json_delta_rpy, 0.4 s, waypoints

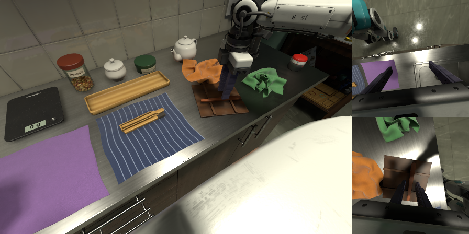R 418 -424 961, -1 0 -100, -91 41 1, 34. L 312 435 1160, 0 0 -100, 0 100 0, 128. Base. Head -32 50. Camera 135 -41 1347, 54 -34 -77, -53 -85 0

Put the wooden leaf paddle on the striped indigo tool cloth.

{"right": {"position": {"x": -0.9, "y": -0.7, "z": -25.8}, "rotation": {"roll": -0.1, "pitch": -0.1, "yaw": 0.0}}, "left": {"position": {"x": -0.1, "y": 0.1, "z": 0.1}}, "head": {"pan": 0.1, "tilt": 0.0}}
